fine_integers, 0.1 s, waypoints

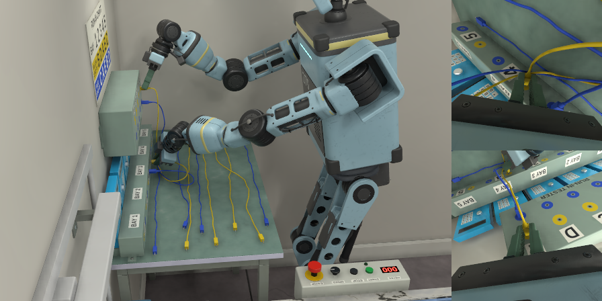R 637 -160 330, 45 22 -87, -1 97 24, 11. L 616 -127 48, 46 -51 -73, 0 82 -57, 11. Base. Camera 489 1644 982, -6 -89 -46, -100 8 -2
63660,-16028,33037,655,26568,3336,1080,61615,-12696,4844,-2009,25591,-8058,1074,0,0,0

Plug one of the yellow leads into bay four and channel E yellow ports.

64137,-16033,33030,769,26341,3373,0,62710,-12652,4691,-2298,25211,-9295,0,-45,-17,1
